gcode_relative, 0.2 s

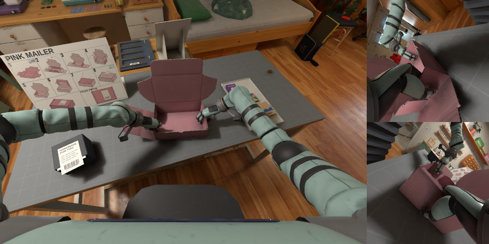R 477 -100 16, -1 16 -99, -9 98 16, 7, tips 13 33 104, 17 51 105, 4 54 104. L 427 134 33, 24 2 -97, -13 99 -1, 0, tips 13 -32 104, 17 -43 106, 3 -43 103. Base. Head 0 55. Camera 80 0 626, 55 0 -84, 0 -100 0

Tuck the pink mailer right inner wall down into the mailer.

T1 G91 G1 X0.0 Y0.0 Z0.0 A0.0 B0.0 C0.0 S0.0
